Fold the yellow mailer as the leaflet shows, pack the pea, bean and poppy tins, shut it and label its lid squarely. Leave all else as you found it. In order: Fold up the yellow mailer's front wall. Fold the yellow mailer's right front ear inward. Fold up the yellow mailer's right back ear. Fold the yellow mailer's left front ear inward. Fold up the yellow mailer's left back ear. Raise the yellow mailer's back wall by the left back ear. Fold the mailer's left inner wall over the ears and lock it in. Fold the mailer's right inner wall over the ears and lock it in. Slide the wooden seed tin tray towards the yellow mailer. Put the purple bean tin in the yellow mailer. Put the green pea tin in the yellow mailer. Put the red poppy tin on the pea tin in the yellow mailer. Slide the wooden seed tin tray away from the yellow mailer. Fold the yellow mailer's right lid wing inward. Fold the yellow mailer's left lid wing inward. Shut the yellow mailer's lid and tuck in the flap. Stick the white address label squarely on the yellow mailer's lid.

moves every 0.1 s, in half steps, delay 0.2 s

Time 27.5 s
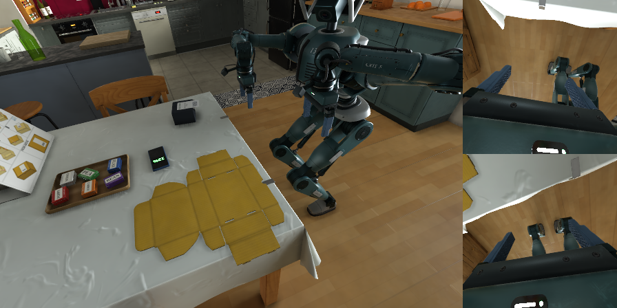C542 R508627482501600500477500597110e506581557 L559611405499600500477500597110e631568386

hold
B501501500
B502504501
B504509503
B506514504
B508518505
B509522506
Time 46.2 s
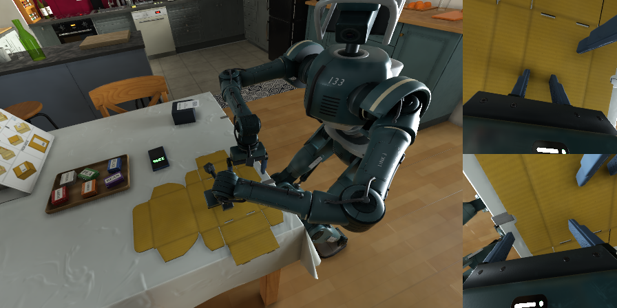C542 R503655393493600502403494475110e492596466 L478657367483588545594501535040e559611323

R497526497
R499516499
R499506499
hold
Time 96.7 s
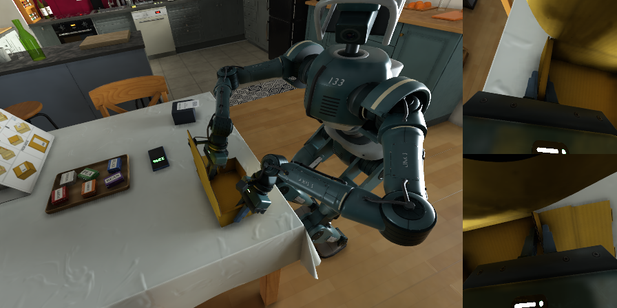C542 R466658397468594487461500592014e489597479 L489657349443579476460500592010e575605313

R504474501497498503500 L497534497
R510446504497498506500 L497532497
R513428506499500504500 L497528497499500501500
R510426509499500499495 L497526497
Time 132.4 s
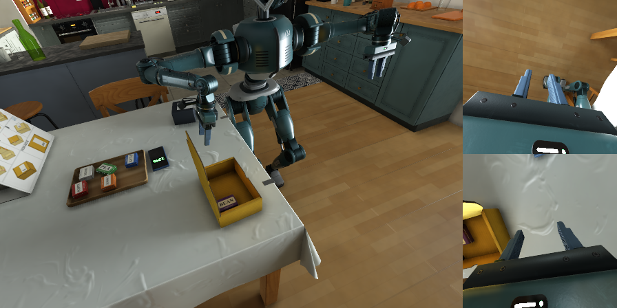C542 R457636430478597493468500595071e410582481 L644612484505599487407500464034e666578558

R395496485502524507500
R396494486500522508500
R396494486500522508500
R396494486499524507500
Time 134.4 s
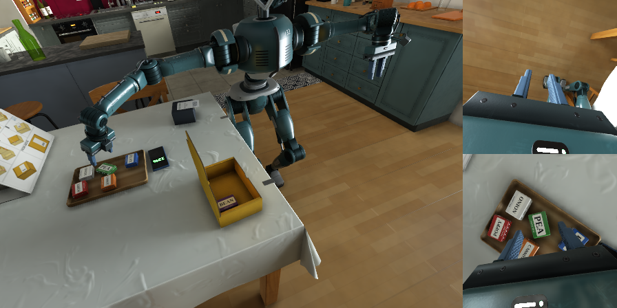C542 R360639417460590517540500592071e412581476 L644612484505599487407500464034e666577559

hold
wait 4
R493526502500498500494
R483552504500498500490
R480558504500498500500
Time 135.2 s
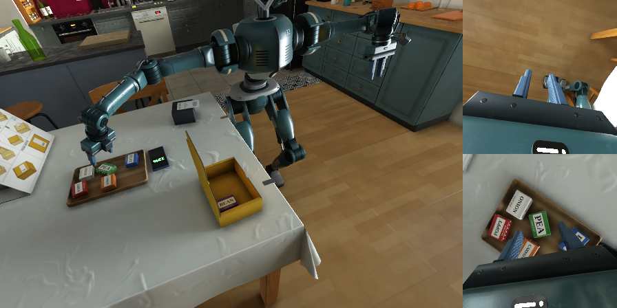C542 R360640417460590517539500592071e412581476 L644612484505599487407500464034e666577559

R486552501500496500500
R493544502
R497536500500500500500
R500520500
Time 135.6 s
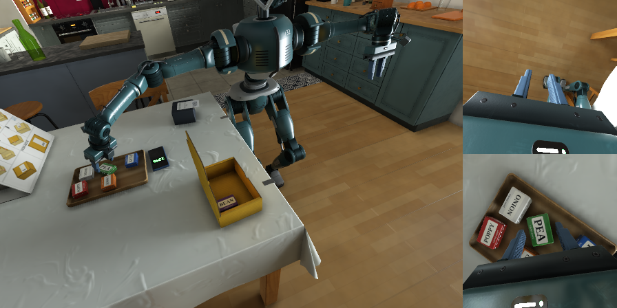C542 R357652418459590516537500593061e414583472 L644612484505599487407500464034e666577559

hold
hold
R500500500500500500460
R500500500500500500460
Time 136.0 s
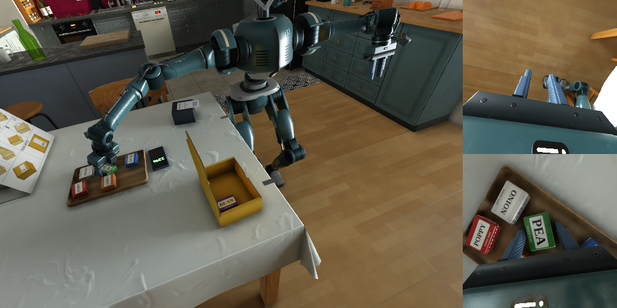C542 R356656418459590516538500593061e414584471 L644612484505599487407500464034e666577559

R500500500500500500460
R500500500500500500460
R500500500500500500490
R500500500500500500490
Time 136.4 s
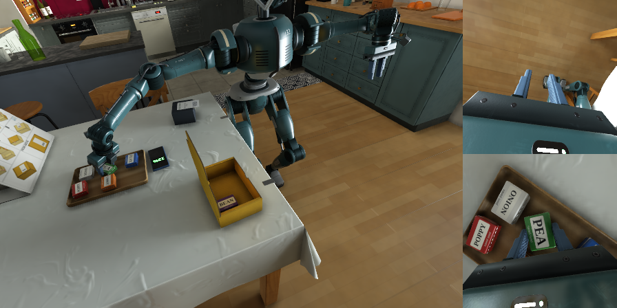C542 R356656418460590516538500593047e414584471 L644612484505599487407500464034e666577559

R500500500500500500490
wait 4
R500456500
R506414500500498500500
R526416505500494500500
R548442506500490500500
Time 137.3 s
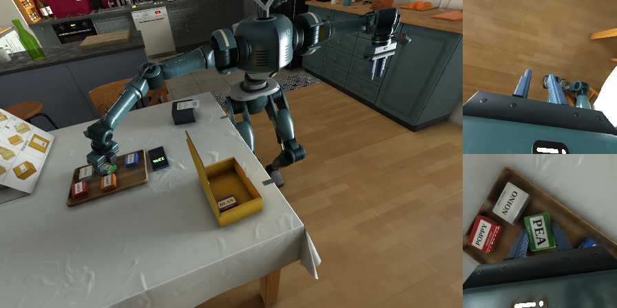C542 R357649418460590516537500593047e412582475 L644612484505599487407500464034e666577559

R574466508500484500500e479506559
R595486511501480501500e483514557
R605496512501478501500e487514550
R608498512501476499500
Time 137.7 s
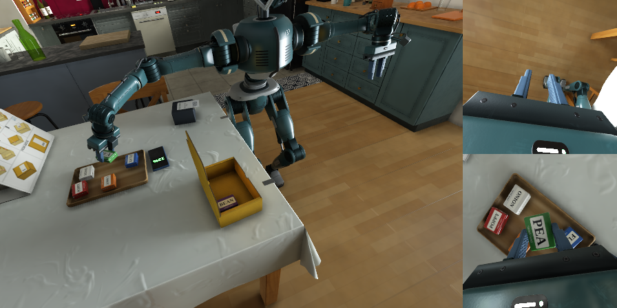C542 R369638419458590512528501596047e407583488 L644612484505599487407500464034e666578559

R608498512501476499500
R608498512501478499500
R608498512501478499500
R611498512501476499500
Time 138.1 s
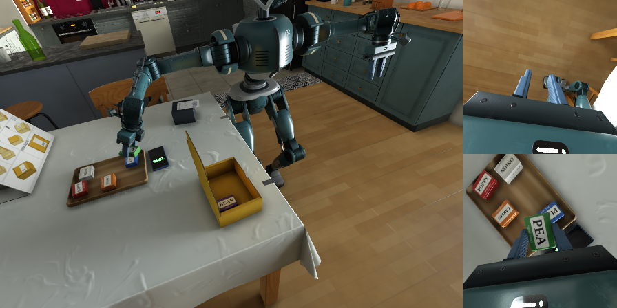C542 R393637422455589504510501599047e406584494 L644612484505599487407500464034e666578559

R608500512501476499500
R609500511501476499500e505502483
R609498511501478499500
R608498512501478499500
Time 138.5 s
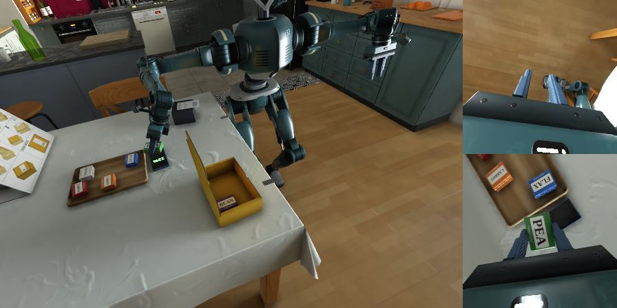C542 R417637424456590496492500600047e406583493 L644612484505599487407500464034e666577559

R608500512501476499500
R609498511501476499500
R607498508501476499500
R599498498500478500500
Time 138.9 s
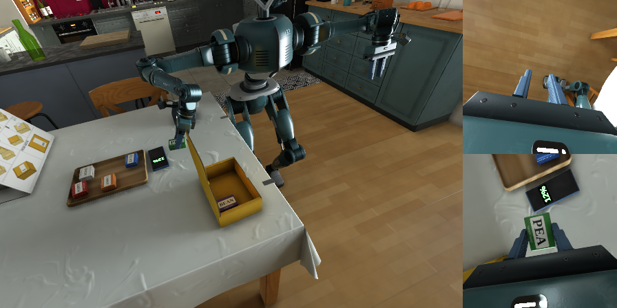C542 R441636427457590489475500597047e409581482 L644612484505599487407500464034e666577559

R584498474500486500500
R567498445501492499500
R554500420e553482427
R545500406e559478429
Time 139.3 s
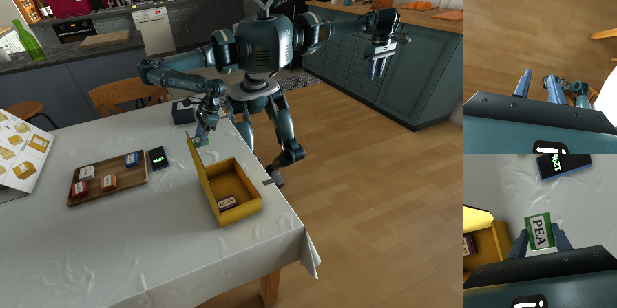C542 R461636424459590483462500592047e418579465 L644612484505599487407500464034e666577559

R541498402
R539498401
R540502403
R536508411
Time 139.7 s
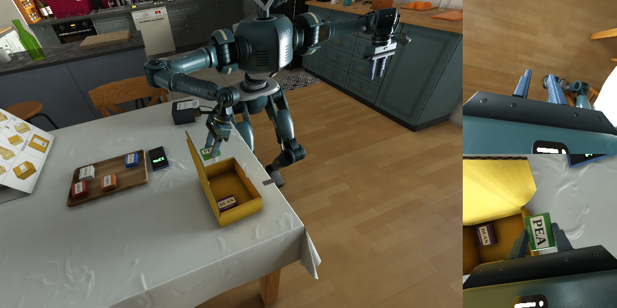C542 R471636403460590484461499592047e432575450 L644612484505599487407500464034e666578559

R521528433
R506552454
R493566475
R488570489e507520495
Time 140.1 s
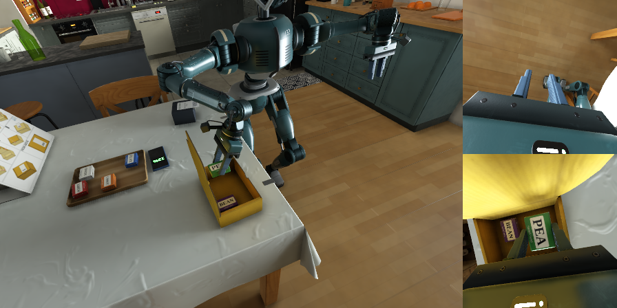C542 R478641386460590484461499592047e443578442 L644612484505599487407500464034e666578559

R491560498
R496544499
R497524500
hold
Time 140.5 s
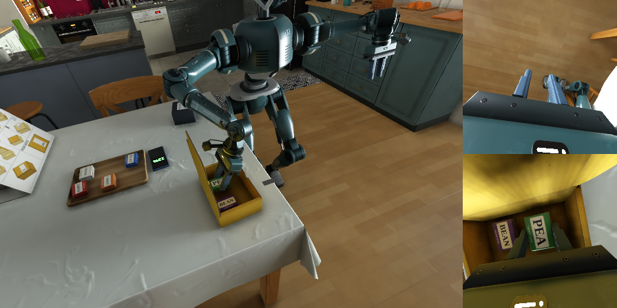C542 R476655384460590483461500592047e445582441 L644612484505599487407500464034e666577559

hold
hold
R500500500500500500510
R500500500500500500509
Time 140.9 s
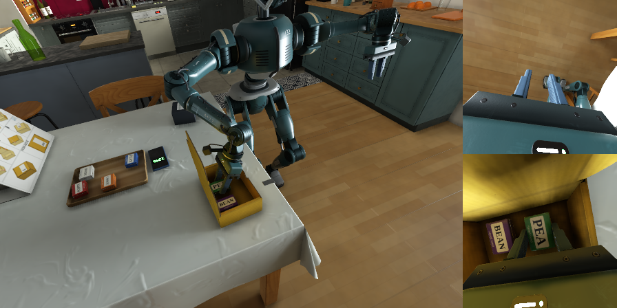C542 R476656384460590483461500592047e445583442 L644612484505599487407500464034e666577559

hold
hold
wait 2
R506456503
R510416507
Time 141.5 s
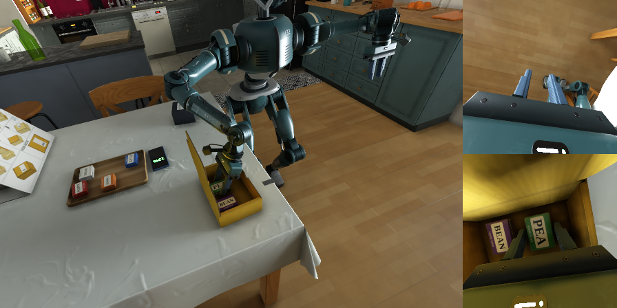C542 R476656384460590483461500592056e445583442 L644612484505599487407500464034e666577559

R507410520
R497430533500500500504e474470517
R484454553e459480527
R472478575501500501506e446494538
